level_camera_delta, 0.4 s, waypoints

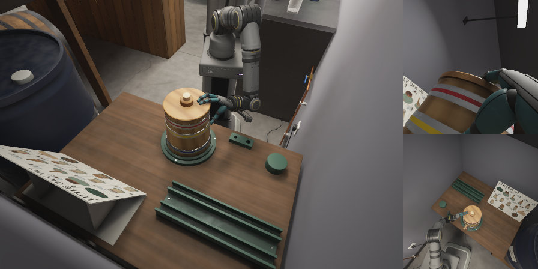R 24 584 570, -81 34 -47, -40 -91 3, 81, tips 14 -16 100, 18 95 100, 4 98 100. Base. Camera 1557, 1 78 63, 100 -2 0

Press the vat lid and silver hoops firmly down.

R499499500500500500500t499509503i500495502m500496501 B499499500
